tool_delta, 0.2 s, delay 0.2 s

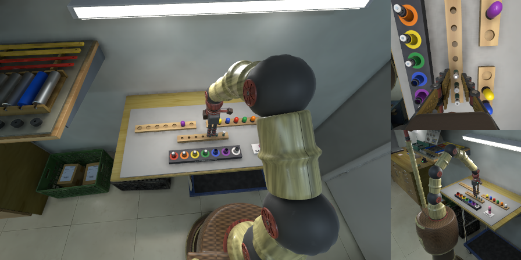R 85 776 507, 1 100 0, -9 0 100, 26. Camera 861, 0 83 55, 100 0 0

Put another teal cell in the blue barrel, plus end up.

R500501508500500500474
